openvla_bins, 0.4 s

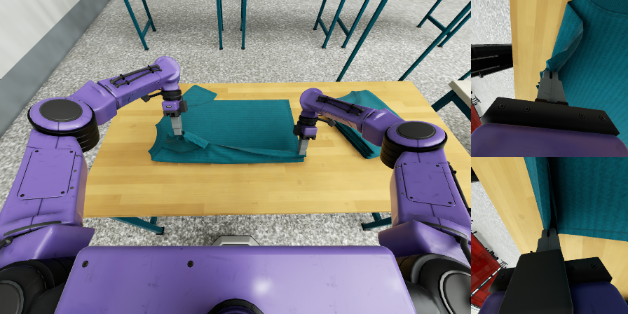R 282 -25 752, 1 86 50, -1 -50 86, 3. L -224 -100 688, 1 87 50, -1 -50 87, 3. Base. Head 0 60. Camera 1490, 0 -50 -87

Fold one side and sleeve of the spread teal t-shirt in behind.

123 138 123 128 126 125 5 123 141 120 129 127 127 3 140 128 125 128 128
